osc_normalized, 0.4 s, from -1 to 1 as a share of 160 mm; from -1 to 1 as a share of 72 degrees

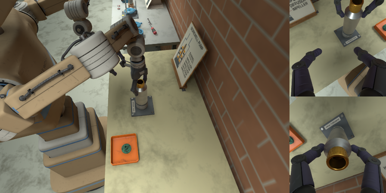R 455 -93 842, 1 -1 -100, 71 70 0, 59, tips 0 -38 146, 0 37 146. L 389 44 878, 48 -43 -76, -67 -75 1, 76, tips 0 47 145, 0 -46 146. Base. Camera 330 -599 1443, 17 59 -79, 95 -31 -3

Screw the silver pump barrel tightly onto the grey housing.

[0.003, -0.037, 0.317, 0.003, -0.013, 0.000, -0.42, 0.000, -0.092, 0.001, 0.000, 0.080, 0.001, 0.003, 0.000, -0.002, 0.000, 0.000, 0.000, -0.21, 0.000, 0.000, 0.000, 0.000, 0.000, 0.000, 0.000, 0.000, 0.000]
